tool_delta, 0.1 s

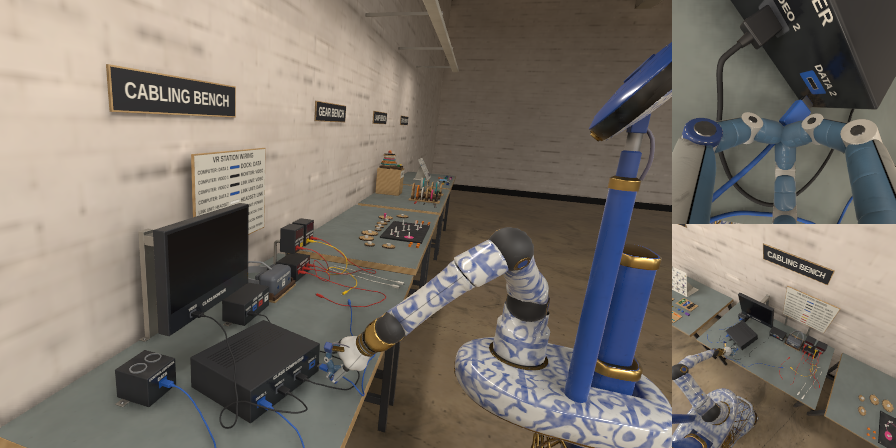R 22 658 988, -54 74 39, 24 -31 92, 0, tips 0 -9 134, 5 3 132, -8 6 134. Base. Camera 702, 1 24 97, 100 -6 0

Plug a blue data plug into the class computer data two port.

R501498500501501501514t500518484i480488480m523485476 B500500500
